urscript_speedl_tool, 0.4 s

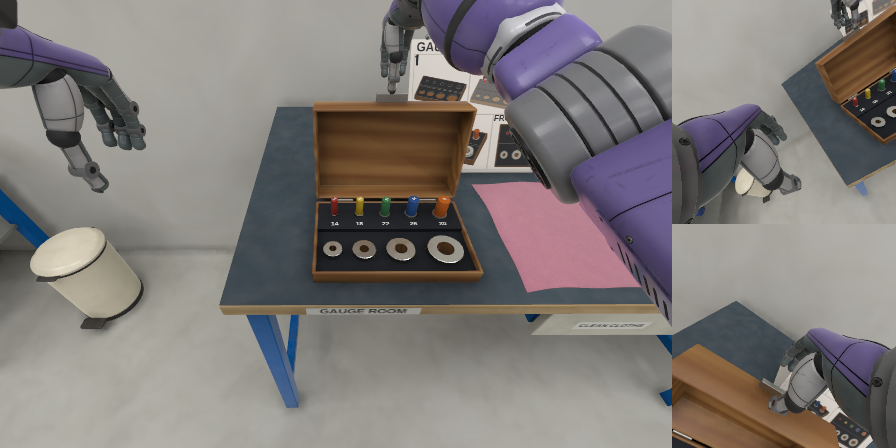R 99 213 584, 0 100 3, 0 -3 100, 51, tips 15 14 125, 21 80 125, 4 80 126, -12 80 122. L -239 186 282, -1 100 0, 0 0 -100, 61, tips 15 -9 125, 21 -84 125, 4 -85 125, -12 -85 122. Base. Head 0 46. Camera 1289, 0 72 70, 100 0 0

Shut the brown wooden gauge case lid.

speedl(in_tool([-0.001, 0.010, 0.009, 0.01, 0.00, 0.00]), a=5) # right
rq_move(120) # right
set_thumb([0.000, 0.000, 0.000]) # right
set_index([0.000, 0.000, 0.000]) # right
set_middle([0.000, 0.000, 0.000]) # right
set_ring([0.000, 0.000, 0.000]) # right
speedl(in_tool([0.000, 0.000, 0.000, 0.00, 0.00, 0.00]), a=5) # left
rq_move(93) # left
set_thumb([0.000, 0.000, 0.000]) # left
set_index([0.000, 0.000, 0.000]) # left
set_middle([0.000, 0.000, 0.000]) # left
set_ring([0.000, 0.000, 0.000]) # left
set_base([0.000, 0.000, 0.000])
set_head([0.00, 0.00])
